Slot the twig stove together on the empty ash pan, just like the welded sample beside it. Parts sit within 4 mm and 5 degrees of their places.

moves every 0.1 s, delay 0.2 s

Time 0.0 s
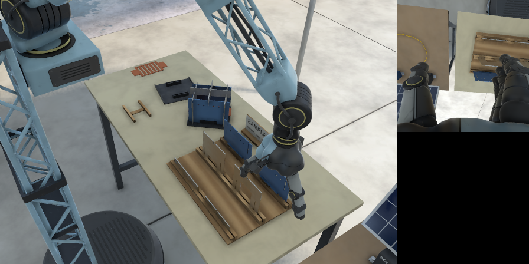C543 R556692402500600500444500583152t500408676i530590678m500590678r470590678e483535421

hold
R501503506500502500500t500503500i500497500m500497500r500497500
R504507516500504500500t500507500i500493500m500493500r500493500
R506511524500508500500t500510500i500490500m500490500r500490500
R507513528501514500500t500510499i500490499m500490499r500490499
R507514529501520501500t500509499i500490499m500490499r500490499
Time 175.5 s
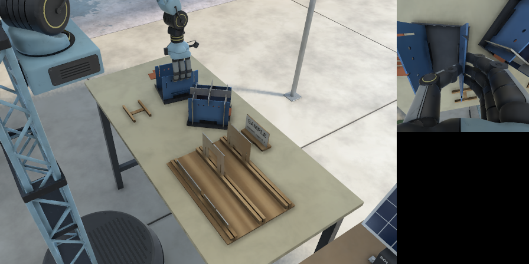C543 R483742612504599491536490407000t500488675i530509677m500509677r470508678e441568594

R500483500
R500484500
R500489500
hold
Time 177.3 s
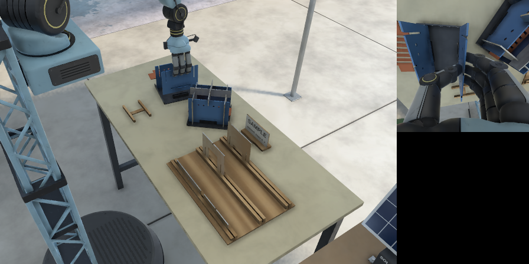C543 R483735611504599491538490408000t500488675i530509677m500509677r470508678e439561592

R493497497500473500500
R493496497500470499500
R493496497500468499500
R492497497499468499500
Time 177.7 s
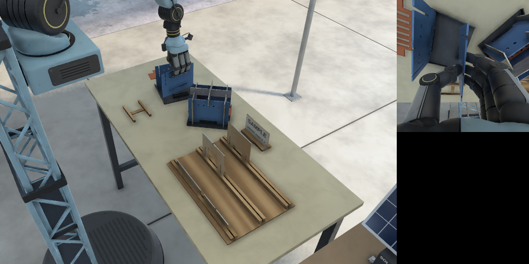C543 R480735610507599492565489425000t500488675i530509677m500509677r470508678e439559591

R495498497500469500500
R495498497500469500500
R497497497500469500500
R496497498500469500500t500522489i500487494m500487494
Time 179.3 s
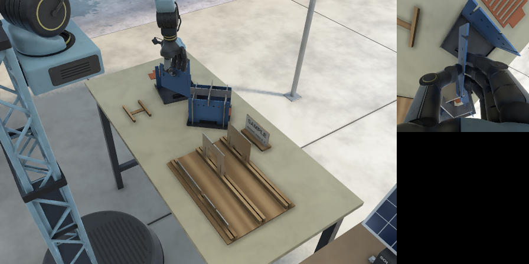C543 R478735609506599510550488586000t500488675i530509678m500509677r470508678e460553578

R504499502500468498500
R505499502500469498500e522504485
R506499501500472498500e522505484
R505499501501475498500e521506484
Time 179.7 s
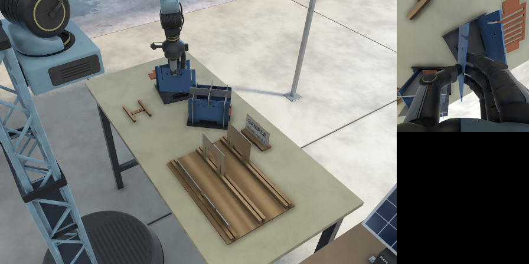C543 R479735610503599512505488599000t500488675i530509678m500509677r470508678e468555573

R504499501501481499500
R504499501501487499500
R503499500500493499500
hold
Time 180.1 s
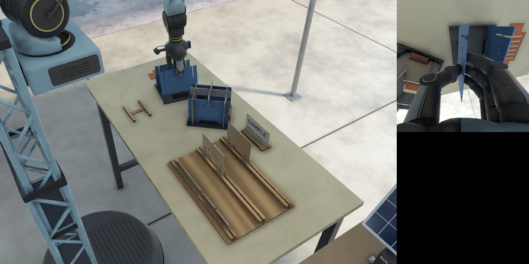C543 R481735611501599513468488594000t500488675i530509678m500509677r470508678e477557566

hold
hold
hold
R499500500501500500500
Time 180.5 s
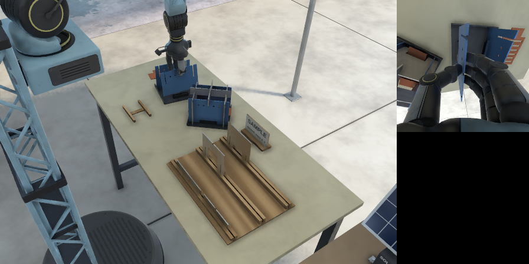C543 R482736611501599513462489592000t500488675i530509678m500509677r470508678e479557565

R499503500
R499505499501500501500
R500504499
R500503499
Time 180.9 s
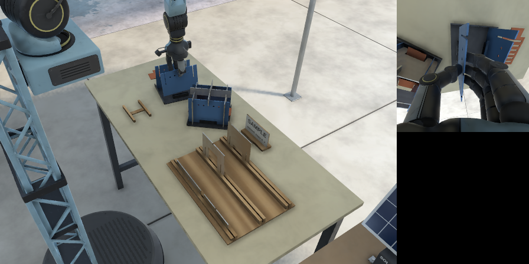C543 R482737611501599514462488592000t500488675i530509678m500509677r470508678e478558566

R499503500
R499504500501500500500
R500505498
R500503497501500500500
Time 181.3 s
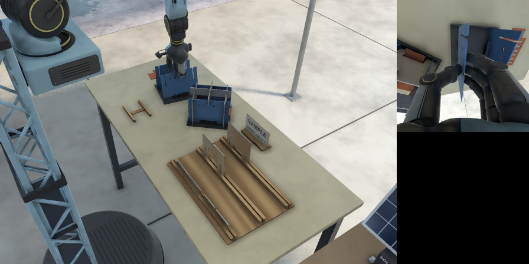C543 R482739611500599514462487592000t500488675i530509677m500509677r470508678e478560567

R498502497501500501500
R498502498501500502500
R502503498501500503500
R504503498501499503500
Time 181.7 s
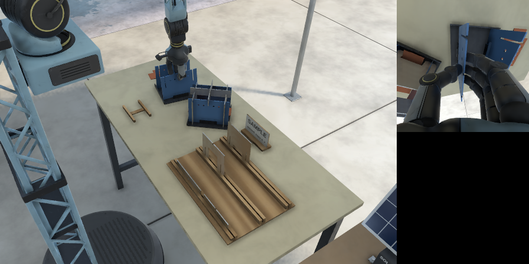C543 R481741610499599516462485591000t500488675i530509677m500509677r470508678e477562569

R505502499500500504500
R504501500500500504500
R504501500
R501501500
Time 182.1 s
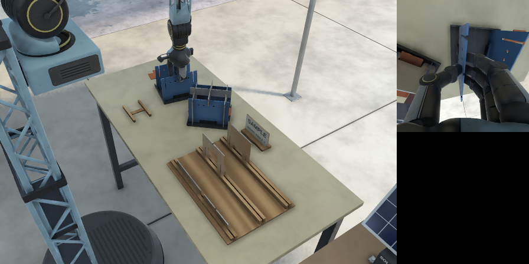C543 R482743610495599516463483591000t500488675i530509677m500509677r470508678e488566560

hold
hold
hold
R501500500t500516492i500490495m500490495r500490495
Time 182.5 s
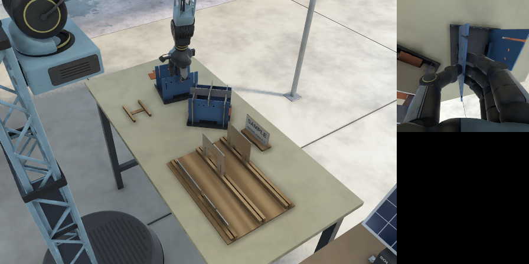C543 R483744610493598516463482591000t500488675i530509677m500509677r470508678e493569555

Rt500506498i500496499m500497499r500496499
R500499500t500499500i500501500m500501500r500501500
hold
Ri500501500m500501500r500501500
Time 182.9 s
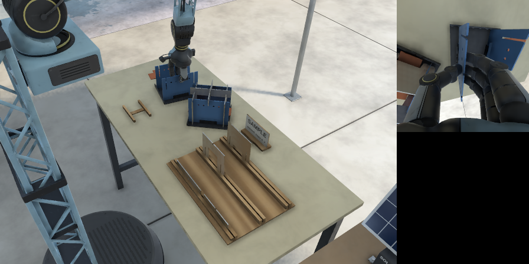C543 R483744610493598516463482591000t500488675i530509677m500509677r470508678e493569555

R500499500t500500499i500501500
Rt500498500i500503500m500503500r500503500
R500497500t500492500i500507500m500508500r500509500
R500490500t500488500i500510500m500511500r500512499
R500479501t500487500i500512500m500512500r500513500
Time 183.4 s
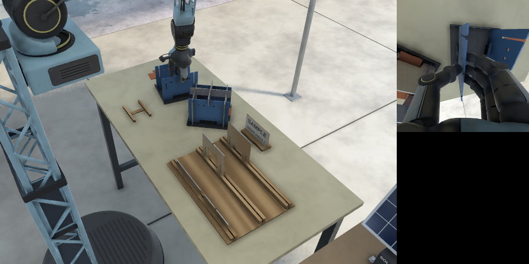C543 R483744610493598516463482591002t500486675i530512678m500511678r470511678e493569555

R497465507499504500500t500489500i500511500m500510500r500511500e499475488
R493458516499508500500t500494500m500507500e491470495
R488471529498516500500r500503500e478478516
R485489537497523500500e467491535
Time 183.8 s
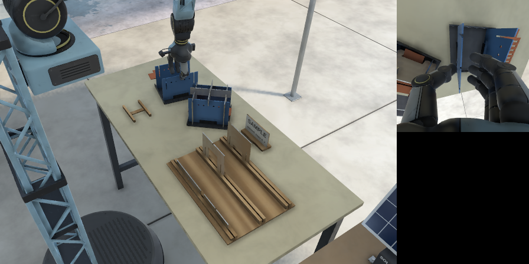C543 R483735611494598516465482592028t500473675i530524678m500524678r470525678e493562552

R483499544496529500500e461499543
R482499548496533500500e459504544
R481500550496535500500e459509543
R481503551496536500500
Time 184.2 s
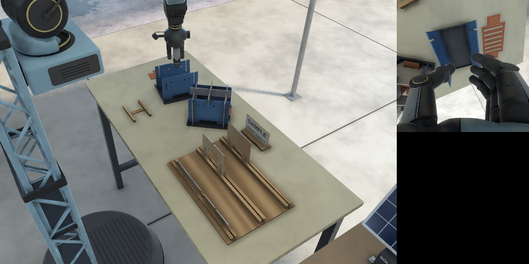C543 R477727626498599514495486599034t500470675i530528678m500528678r470528678e481556563

R481510551496536501500
R482517549496536502500
R484526543497536502500
R488535536498536502500
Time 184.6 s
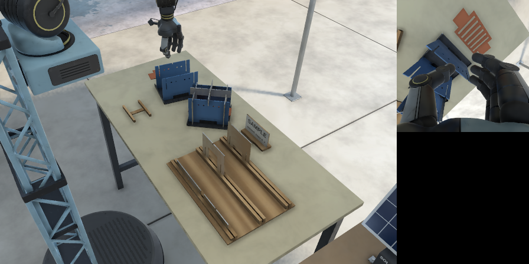C543 R469729647503600507547493588034t500470675i530528678m500528678r470528678e465563579

R491545527498533502500e482554522
R495554517499528502500e488558516
R498554509500520501500e492553509
R499544503501509500500
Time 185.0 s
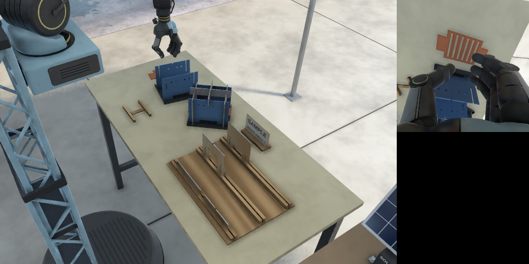C543 R463743663501600500585499553034t500470675i530528678m500528678r470528678e455584591

R500529500
R501513499
hold
hold
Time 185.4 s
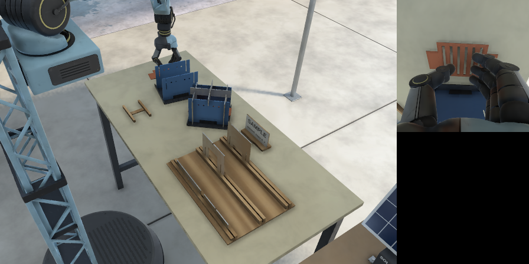C543 R462762666500600499593501536034t500470675i530528678m500528678r470528678e452603594

hold
R500502500
R500504500
R500505499
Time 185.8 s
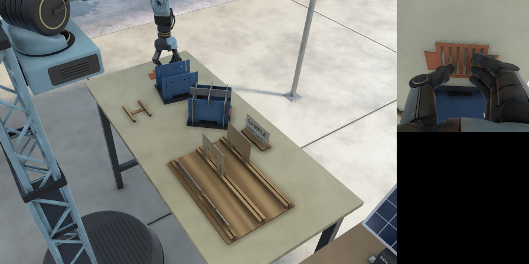C543 R463763666500600500593500537034t500470675i530528678m500528678r470528678e452603594

R500505499
R501505499
R501505500
R500505500
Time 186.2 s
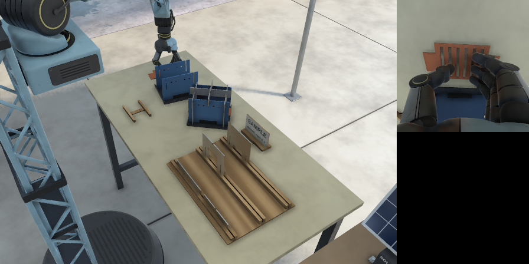C543 R463765666500600500593500537034t500470675i530528678m500528678r470528678e452605594

R500505500
R500505499
R500505499
R500505500
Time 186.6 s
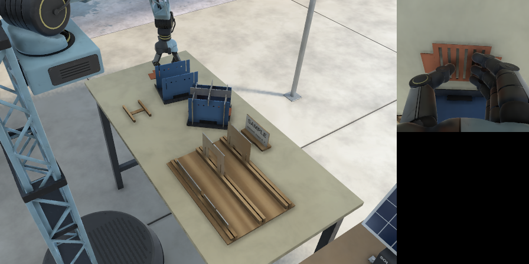C543 R463767666500600500593500537034t500470675i530528678m500528678r470528678e452607594

R500500500
Rt500500501
hold
hold
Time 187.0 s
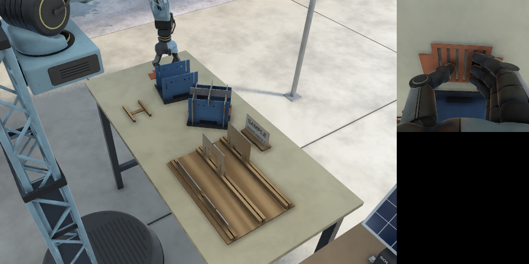C543 R463768665500600500593500537034t500470675i530527678m500527678r470527678e452608595

hold
Rt500499500
Rt500501500
Rt500504500i500497500m500497500r500497500
Rt500505500i500496500m500496500r500496500
Rt500505500i500496500r500496500
R500501500t500501500i500496500m500496500r500496500
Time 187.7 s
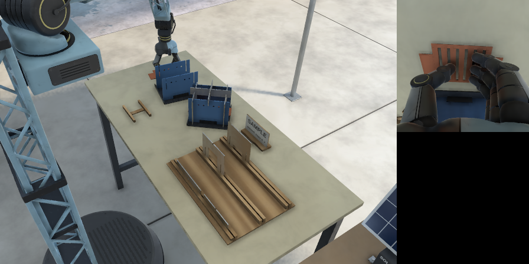C543 R463768666500600500593500537031t500472676i530526678m500526678r470526678e452608594

Rt500506498i500498499m500498499r500498499
R500501500t500516494i500494498m500494498r500493498
Rt500525490i500489496m500489496r500488496
Rt500527489i500487496m500487496r500487496
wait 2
R500492500
R500482500
R501468500
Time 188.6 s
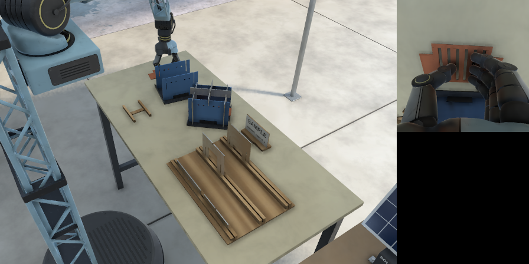C543 R463768665500600500593500537028t500473676i530525678m500525678r470524678e452608594

R501456498
R502446495
R504442490
R507443482
